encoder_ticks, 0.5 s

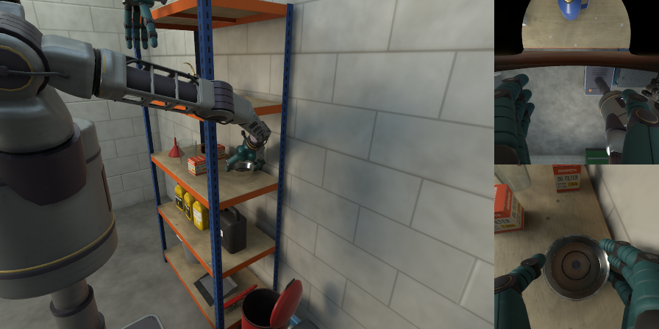R joints 7 101 43 38 -31 38 14, 905 253 1007, 16 66 -74, 98 -19 5, 141, tips 0 -85 232, 37 62 235, 0 84 234, -37 73 235. L joints 11 -3 2 100 -20 80 84, 495 428 1645, 0 0 -100, 0 -100 0, 202, tips 0 120 232, 37 -117 234, 0 -117 234, -37 -117 234. Torso joints 440. Camera 72 -907 1576, 56 74 -37, 80 -60 0
2124,3202,2540,2480,1692,2477,2212,141,0,-85,232,37,62,235,0,84,234,-37,73,235,2171,2016,2068,3186,1821,2958,3002,202,0,120,232,37,-117,234,0,-117,234,-37,-117,234,440

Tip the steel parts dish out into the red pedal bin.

2126,3192,2536,2494,1692,2476,2220,126,0,-64,232,37,61,235,0,66,235,-37,56,234,2171,2015,2068,3187,1821,2958,3002,202,0,120,232,37,-117,234,0,-117,234,-37,-117,234,440
